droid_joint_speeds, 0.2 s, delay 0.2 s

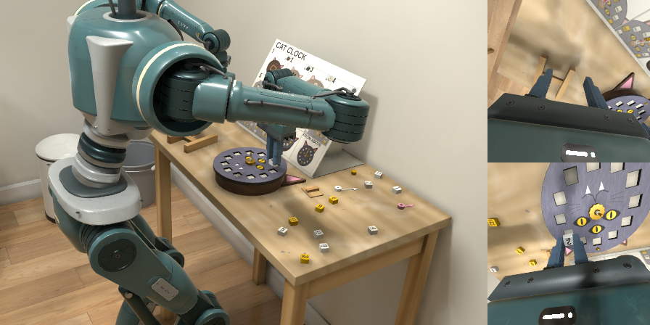R joints 82 36 -95 118 -100 85 84, 367 -101 862, 1 0 -100, 1 100 0, 17. L joints 103 55 -116 124 -92 73 -88, 367 214 878, -1 0 -100, 42 -91 0, 60. Torso joints 364. Base. Camera -382 -1105 1519, 48 74 -47, 85 -53 4

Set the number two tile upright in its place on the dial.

[-0.09, 0.00, -0.05, -0.04, -0.09, -0.08, -0.03, 0.91, 0.00, 0.00, 0.00, 0.00, 0.00, 0.00, 0.00, 0.46, 0.000, 0.000, 0.000, 0.00]
